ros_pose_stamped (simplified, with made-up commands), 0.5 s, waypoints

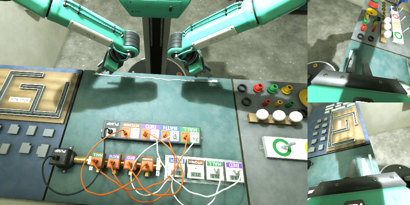R 408 -216 130, 0 -71 -71, -100 4 -4, 19. L 397 249 125, -1 71 -71, 99 9 8, 19. Base. Camera 858 50 747, -44 -3 -90, -7 100 0
right_pose: {position: {x: 0.4082, y: -0.2157, z: 0.1304}, orientation: {x: 0.633, y: -0.673, z: 0.279, w: 0.263}}
right_gripper: {position: 0.0188}
left_pose: {position: {x: 0.3967, y: 0.2490, z: 0.1248}, orientation: {x: -0.611, y: -0.692, z: -0.284, w: 0.258}}
left_gripper: {position: 0.0188}
base: {forward: 0.0000, left: 0.0000, turn_left: 0.000}

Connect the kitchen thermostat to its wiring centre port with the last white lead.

right_pose: {position: {x: 0.3575, y: -0.2402, z: 0.0381}, orientation: {x: 0.622, y: -0.630, z: 0.327, w: 0.330}}
left_pose: {position: {x: 0.3625, y: 0.2868, z: 0.0406}, orientation: {x: -0.631, y: -0.626, z: -0.323, w: 0.325}}
base: {forward: 0.0000, left: -0.0001, turn_left: 0.000}
